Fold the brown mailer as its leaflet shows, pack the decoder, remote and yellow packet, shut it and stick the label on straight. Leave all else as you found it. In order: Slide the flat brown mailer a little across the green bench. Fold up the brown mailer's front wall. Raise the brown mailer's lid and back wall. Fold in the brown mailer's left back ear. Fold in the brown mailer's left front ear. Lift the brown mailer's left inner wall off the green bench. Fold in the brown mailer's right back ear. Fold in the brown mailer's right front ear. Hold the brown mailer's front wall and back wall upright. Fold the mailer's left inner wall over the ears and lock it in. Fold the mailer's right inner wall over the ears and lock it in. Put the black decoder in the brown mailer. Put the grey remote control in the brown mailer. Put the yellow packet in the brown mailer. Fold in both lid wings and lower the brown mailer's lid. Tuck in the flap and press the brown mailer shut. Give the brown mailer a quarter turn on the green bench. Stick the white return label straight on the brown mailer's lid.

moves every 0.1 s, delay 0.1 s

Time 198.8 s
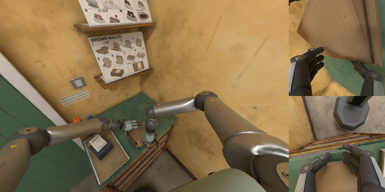C542 R510688328502599488418495443030t500475645i523523647m500523647r477522647e571580330 L480685358558572538424565494072t500547645i523457647m500457647r477457647e395589283 E484541

R491492510502500501500 Lt500494500
R490495511502500502500r500503500
R490497512503501502500
R490497513503501502500
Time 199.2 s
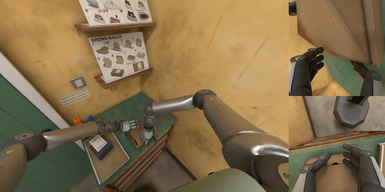C542 R507686333501600490418495443030t500475645i523523647m500523647r477522646e570579330 L479685358563567539429570494070t500545645i523457647m500457647r477457647e395591282 E484541

R489497513503501502500 Lt500495500
R490497511r500504501
R492497507502501502500 Lt500493500
R493497505r500507502 Lt500492500
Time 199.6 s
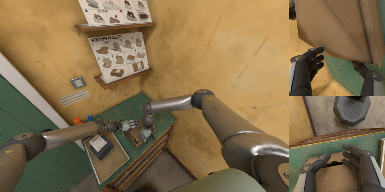C542 R506686336500600492418496443030t500475645i523523647m500523647r477519645e569579331 L478684359562568539428569494073t500548645i523457647m500457647r477457647e394590282 E484541

Rr500508502 Lt500491500
R493496504501500501500r500509502 L508500492498500498500t500490500
R492494505500495500500 L506500492498497499500
R491493505499491500500r500510503 L505500492498494499500t500489500
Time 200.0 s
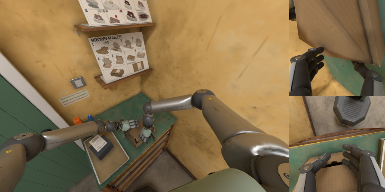C542 R506686336501600491420495440030t500475645i523523647m500523647r477520646e567579331 L478684359561568541428569493072t500548645i523457647m500457647r477457647e394590281 E484541

R490494507501493501500r500510503 L503500491498493499500
R489496508503498503500r500510502 L504500491498493499500t500488500
R490496507
hold
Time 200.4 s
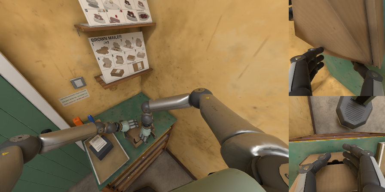C542 R505686337502600491425495434030t500475645i523523647m500523647r477523647e566578331 L476685359556569546427567487072t500547645i523457647m500457647r477457647e392591280 E484541

L510500492t500488499
Lt500487499
Rr500508501
R493495503502501502500 L507499492498499498500t500487499
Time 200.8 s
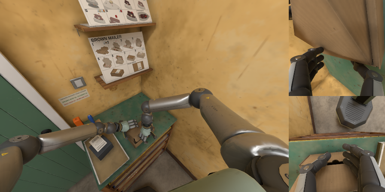C542 R505686337502600491425495434030t500475645i523523647m500523647r477523647e566578331 L476685359556569546427567487071t500546645i523457647m500457647r477457647e392591280 E484541

R496495501501501501500 L505499492498498498500
R498496499500500501500 L502499493t500487500
R499496498499500500500r500507500 L501498495499498497500
R498495500500501501500r500505500 L502498496
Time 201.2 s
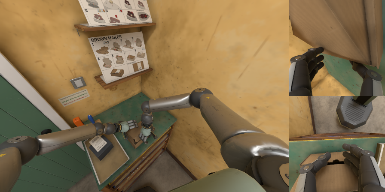C542 R505685336503599490426495433030t500475645i523523647m500523647r477527648e566578331 L475685358556569546428568485065t500541645i523457647m500457647r477457647e391591279 E484541

R496494502502501502500r500502500
R494494505r500501500 Lt500495499
R492496507502501502500r500499500 L504498496t500496499
R490497508r500499500 Lt500497499
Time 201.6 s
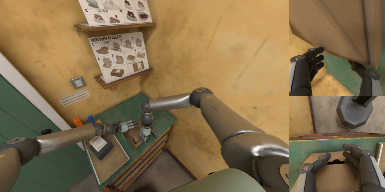C542 R505684338502600491426496433030t500475645i523523647m500523647r477526647e566578331 L473685359555569547428568484066t500541645i523457647m500457647r477457647e391591278 E484541

R489497508502501502500r500499500 Lt500497499
R490496507 Lt500496500
R492496505r500501500
hold
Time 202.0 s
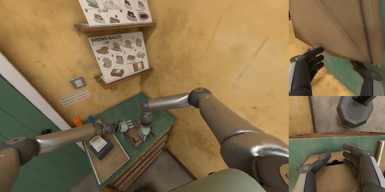C542 R504685339502600492427496432030t500475645i523523647m500523647r477523647e565578332 L473685359555569547428568485070t500545645i523457646m500457647r477457647e391591278 E484541

hold
Rr500502500 L510501493498501502500
L510501493497501505500
L511502493497500506500
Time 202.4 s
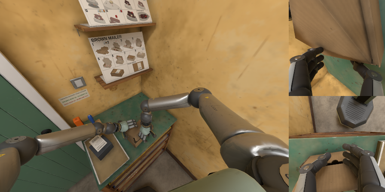C542 R504685339502600492426496432030t500475645i523523647m500523647r477522646e565578332 L474685359551572546425564484070t500545645i523457646m500457647r477457647e392590280 E484541

L511502494498500505500
L510501493498500503500
R494496502501501502500 L507501494t500492500i500501501
Rr500504501 Lt500493499i500502501
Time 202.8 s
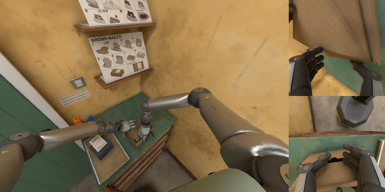C542 R503685339501600493427496432030t500475645i523523647m500523647r477522646e565578332 L475685359549574546422561484069t500544645i523455646m500457647r477457647e393589281 E484541

Li500503501
Rr500505501
R496497502502500502500 L507502495499498502500
R496497502503499503500 L507503495499497504500i500504501
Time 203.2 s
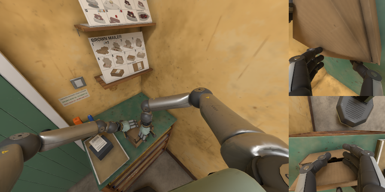C542 R503685339499600494427495432030t500475645i523523647m500523647r477522647e566578331 L475685359548574546422561483069t500544645i523455646m500457647r477457647e393589281 E484541

R496498501503498503500r500505500 L507503495498496505500i500505501e511498509
R496498501503498504500 L507504496498496505500
R497499502503498504500r500505500 L507505497498496506500i500507501
R497499502503498504500 L507505497498497506500
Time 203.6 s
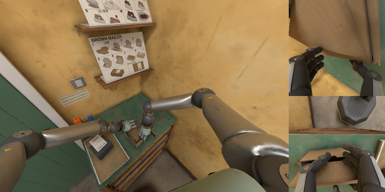C542 R503686340495600498431495428030t500475645i523523647m500523647r477523646e570578331 L475685360541578548420556477068t500543645i523453646m500457647r477457647e395588283 E484541

R497498501503498504500 L507505496498498507500t500495500i500509501
R497498500503500504500e505497500 L506505496498499508500
R498498500503501504500 L505506496498500508500t500496500i500511501
R498497500503501504500r500503501 L505507496498500508500t500497500
